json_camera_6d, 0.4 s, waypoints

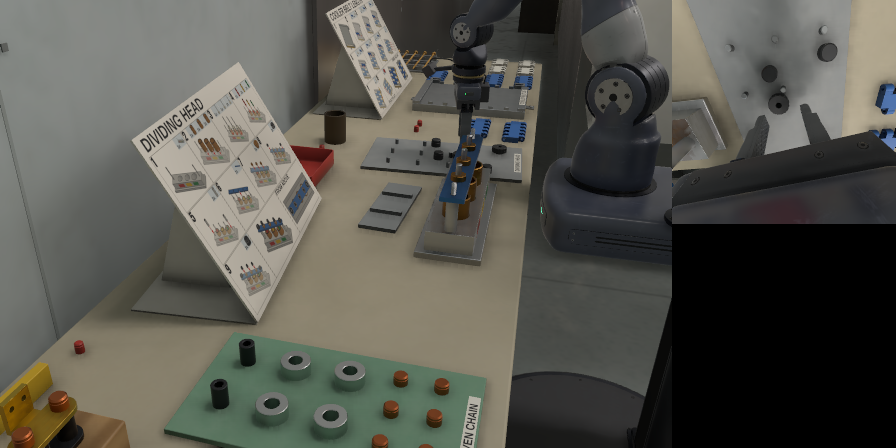R 279 -194 1444, 2 89 45, 11 -45 89, 46. Base. Camera 551, -1 -89 -46
{"arm": {"position": [0.279, -0.194, 1.444], "rotation": [-0.994, -0.035, 0.107, 0.111, -0.446, 0.888], "gripper": 0.046}, "base": [0.000, 0.000, 0.000]}

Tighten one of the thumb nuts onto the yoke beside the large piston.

{"arm": {"position": [0.277, -0.188, 1.445], "rotation": [-0.994, -0.035, 0.107, 0.111, -0.448, 0.887], "gripper": 0.046}, "base": [0.000, 0.000, 0.000]}
